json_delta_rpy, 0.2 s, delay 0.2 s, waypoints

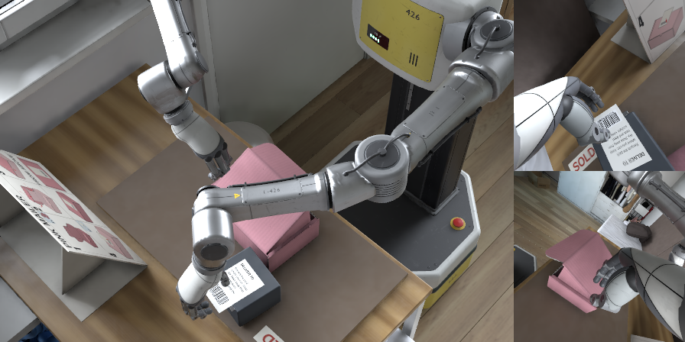R 605 -117 167, -6 0 -100, -1 100 0, 22, tips 15 31 134, 24 70 135, 6 70 135, -12 71 131. L 811 90 116, -40 8 -91, -89 18 41, 45, tips 14 -20 134, 25 -82 136, 7 -81 136, -12 -82 131. Base. Camera 1228 713 1591, -39 -43 -82, -70 71 -4

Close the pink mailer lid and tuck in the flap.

{"right": {"position": {"x": -36.4, "y": 17.5, "z": 18.2}, "rotation": {"roll": -10.9, "pitch": -2.3, "yaw": -11.5}, "grip": 0.52, "thumb": {"thumb_x": -3.0, "thumb_y": -16.9, "thumb_z": 0.0}, "index": {"index_x": 0.0, "index_y": 17.0, "index_z": 0.0}, "middle": {"middle_x": 0.0, "middle_y": 17.0, "middle_z": 0.0}, "ring": {"ring_x": 0.0, "ring_y": 17.3, "ring_z": 0.0}}, "left": {"position": {"x": -0.1, "y": -0.2, "z": 0.1}, "rotation": {"roll": -0.3, "pitch": -0.1, "yaw": 0.0}, "thumb": {"thumb_x": -0.4, "thumb_y": 0.3, "thumb_z": 0.2}, "index": {"index_x": 0.0, "index_y": 0.7, "index_z": 0.3}, "middle": {"middle_x": 0.0, "middle_y": -0.1, "middle_z": 0.2}}, "base": {"forward": 0.3, "left": -0.8, "turn_left": 0.0}}
